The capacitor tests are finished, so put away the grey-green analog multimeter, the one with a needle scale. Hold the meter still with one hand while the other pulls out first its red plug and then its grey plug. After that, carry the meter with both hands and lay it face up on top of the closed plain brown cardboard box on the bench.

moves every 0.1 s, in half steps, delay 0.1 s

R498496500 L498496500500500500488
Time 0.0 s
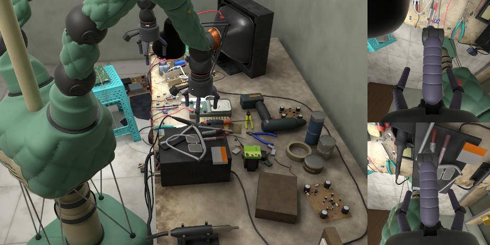C539 R512696508500600500577500436102e474565471 L463687590500600500577500436102e396571579

R505492518504506504500 L502496494500506500500
R514486550512516512500 L512494486500516498476
R525480577521524519500 L519492475502526498500
R529478589525528523500 L523490471502530498472
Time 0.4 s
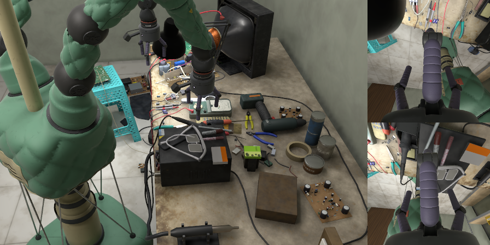C539 R514695514495600505572508431102e477566473 L465687588500600500572500431079e397571578

R531474593527530523500 L523488469502530498500
R529474593527530523500 L523488471502530498487
R529474595527530523500 L523488471502530498500
R529474595527530523500 L525490473502530498483
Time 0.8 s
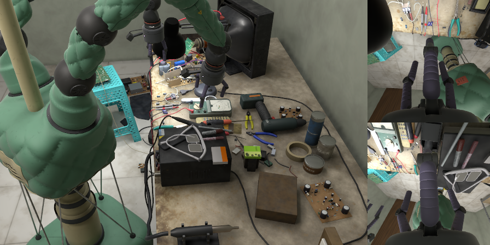C539 R519691530483596522557527422102e482570477 L469685583501600501559500419055e399571574

R529474593527530523500 L527490473502530498500
R529474589527530523500 L529488475500532496483
R527476585527530523500 L529488479500532496500
R527476581527530523500 L531488481500532498494
